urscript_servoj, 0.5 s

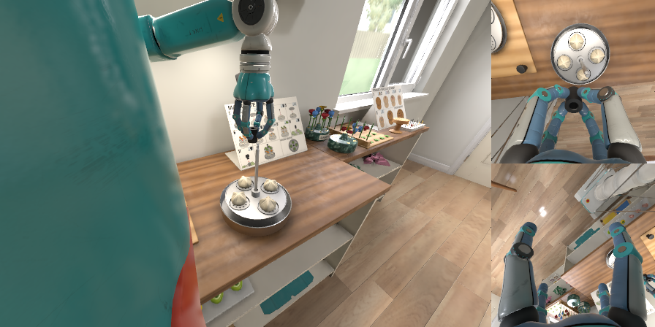R joints 92 33 -49 93 98 -115 -8, 413 -74 505, 0 0 -100, 0 100 0, 126, tips 0 -73 123, 72 0 123, 0 72 123, -72 0 123. L joints 17 75 -16 128 -100 99 82, 321 391 283, -1 1 -100, 81 58 0, 20, tips 0 18 123, 16 0 123, 0 -16 123, -16 0 123. Torso joints 611. Base. Head 60 32. Camera 121 78 427, 42 74 -53, 87 -50 0
servoj([1.6033, 0.5696, -0.8481, 1.6223, 1.7144, -2.0015, -0.1418]) # right
rq_move(0) # right
set_thumb([0.000, -0.073, 0.123]) # right
set_index([0.072, 0.000, 0.123]) # right
set_middle([0.000, 0.072, 0.123]) # right
set_ring([-0.072, 0.000, 0.123]) # right
servoj([0.3031, 1.3131, -0.2819, 2.2371, -1.7491, 1.7346, 1.4354]) # left
rq_move(215) # left
set_thumb([0.000, 0.018, 0.123]) # left
set_index([0.016, 0.000, 0.123]) # left
set_middle([0.000, -0.016, 0.123]) # left
set_ring([-0.016, 0.000, 0.123]) # left
set_torso([0.611])
set_base([0.000, 0.000, 0.0000])
set_head([1.0476, 0.5573])

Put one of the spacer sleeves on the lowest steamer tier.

servoj([1.6043, 0.5693, -0.8474, 1.6203, 1.7157, -2.0026, -0.1428]) # right
servoj([0.4294, 1.2949, -0.4001, 2.1467, -1.7544, 1.7167, 1.4253]) # left
rq_move(245) # left
set_thumb([0.000, 0.013, 0.121]) # left
set_index([0.009, 0.000, 0.120]) # left
set_middle([0.000, -0.009, 0.120]) # left
set_ring([-0.009, 0.000, 0.120]) # left
set_base([0.000, 0.000, 0.0001])
set_head([1.0456, 0.5575])
